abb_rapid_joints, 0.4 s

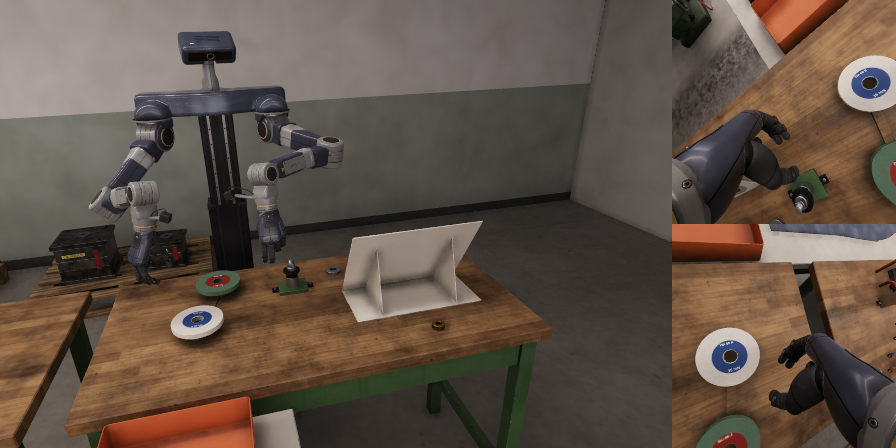R joints 32 57 -61 77 40 -104 78, 535 -193 193, -30 36 -88, 56 -68 -47, 44, tips 15 17 124, 24 76 125, 6 76 125, -10 40 66, -21 39 60. L joints 27 80 -89 76 71 -82 52, 536 111 215, -43 -1 -90, -90 -4 43, 44, tips 15 -18 124, 24 -76 125, 6 -77 125, -10 -40 66, -21 -39 60. Torso joints 746. Base. Camera 1738 47 782, -90 21 -38, 24 97 -3
T_ROB_R: MoveAbsJ [32.3,56.9,-60.8,77.4,40.4,-104.4,78.3], vmax, fine, tool0;
T_ROB_R: g_MoveTo 43.7;
T_ROB_R: Set_thumb [15.0,17.3,124.0];
T_ROB_R: Set_index [23.5,76.0,125.2];
T_ROB_R: Set_middle [6.0,76.1,124.9];
T_ROB_R: Set_ring [-10.0,39.9,65.9];
T_ROB_R: Set_little [-21.5,38.9,59.8];
T_ROB_L: MoveAbsJ [27.3,80.1,-88.6,75.9,70.8,-81.6,51.7], vmax, fine, tool0;
T_ROB_L: g_MoveTo 43.6;
T_ROB_L: Set_thumb [14.9,-17.6,124.4];
T_ROB_L: Set_index [23.8,-75.9,125.4];
T_ROB_L: Set_middle [5.8,-76.6,125.3];
T_ROB_L: Set_ring [-9.9,-40.1,66.0];
T_ROB_L: Set_little [-21.3,-39.4,59.6];
Set_torso [746.1];
Set_base [0.0,0.0,0.0];

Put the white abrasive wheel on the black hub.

T_ROB_R: MoveAbsJ [31.0,55.4,-58.1,71.4,41.1,-102.4,82.3], vmax, fine, tool0;
T_ROB_R: g_MoveTo 43.6;
T_ROB_R: Set_thumb [15.2,17.2,123.7];
T_ROB_R: Set_index [23.3,75.8,124.9];
T_ROB_R: Set_middle [5.9,76.3,124.9];
T_ROB_R: Set_ring [-10.0,39.9,66.0];
T_ROB_R: Set_little [-21.2,38.9,59.8];
T_ROB_L: MoveAbsJ [20.0,79.2,-87.6,65.5,72.7,-84.9,64.7], vmax, fine, tool0;
T_ROB_L: g_MoveTo 43.4;
T_ROB_L: Set_thumb [15.0,-17.4,124.4];
T_ROB_L: Set_index [23.8,-76.1,125.4];
T_ROB_L: Set_middle [5.8,-76.8,125.3];
T_ROB_L: Set_little [-21.1,-39.3,60.1];
Set_torso [746.9];
Set_base [-0.2,0.1,0.0];
